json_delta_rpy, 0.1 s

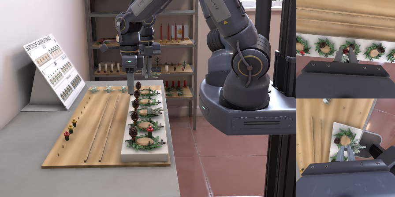R 381 -202 130, 1 0 -100, -95 -32 0, 11. L 433 86 136, 0 1 -100, 0 -100 -1, 19. Base. Camera 373 1280 459, 0 -96 -29, -100 0 -2

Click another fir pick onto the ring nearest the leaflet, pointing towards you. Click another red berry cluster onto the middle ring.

{"right": {"position": {"x": -2.6, "y": 8.6, "z": -3.0}, "rotation": {"roll": -0.2, "pitch": 0.0, "yaw": -5.0}, "grip": 0.07}, "left": {"position": {"x": -15.8, "y": -14.4, "z": -6.2}, "grip": 0.09}}
